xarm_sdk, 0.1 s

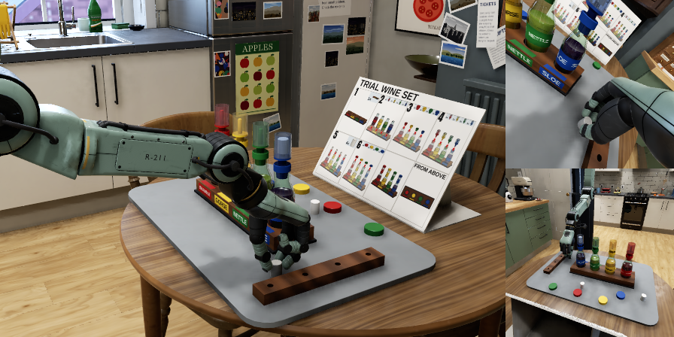R 461 -358 48, 0 0 -100, 71 -71 0, 16, tips 20 38 149, 31 72 150, 9 73 150, -13 48 80. Base. Camera -453 -532 576, 91 22 -35, 23 -97 0
arm.set_servo_cartesian([461.2, -358.4, 47.9, -179.9, 0.0, 45.1])
arm.set_gripper_position(115)
arm.move_thumb(19.8, 38.0, 149.1)
arm.move_index(30.9, 72.1, 150.2)
arm.move_middle(8.5, 73.3, 150.1)
arm.move_ring(-13.4, 48.4, 80.0)
base.move(0.0, 0.0, 0.0)

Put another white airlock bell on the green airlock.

arm.set_servo_cartesian([461.1, -358.3, 47.8, -180.0, 0.0, 45.1])
arm.set_gripper_position(91)
arm.move_thumb(19.8, 41.9, 147.6)
arm.move_index(30.4, 71.1, 149.2)
arm.move_middle(8.5, 72.6, 149.8)
arm.move_ring(-13.4, 48.4, 79.4)
